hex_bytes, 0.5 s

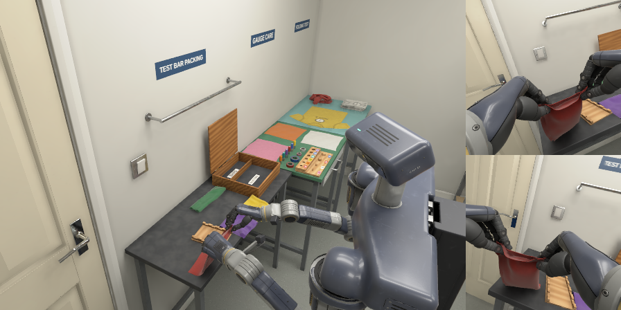R -5 831 946, -67 73 -16, -71 -57 41, 0, tips 15 37 125, 21 50 126, 4 48 125, -12 47 122, -28 49 109. L -55 831 860, -19 73 65, 72 56 -42, 0, tips 15 -38 125, 24 -49 125, 4 -48 126, -13 -47 122, -27 -49 110. Base. Camera 1831, 1 48 88, 100 -1 0

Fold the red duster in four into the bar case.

8DB92F673800800800FFF8008008008008008008008008008008008008008008008D36CA675800800800FFF800800800800800800800800800800800800800800800800800800
